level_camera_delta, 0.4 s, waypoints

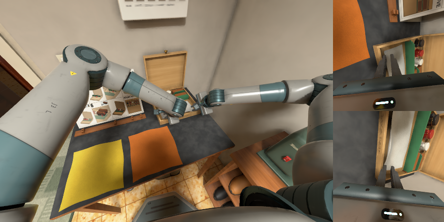R 189 546 554, -19 81 55, -27 -58 76, 15. L -4 546 485, -20 81 55, -28 -58 76, 15. Head -11 46. Camera 593, 0 72 69, 100 0 0

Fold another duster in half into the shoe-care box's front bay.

R505458482499500500500 L504459482499500500500 E500500
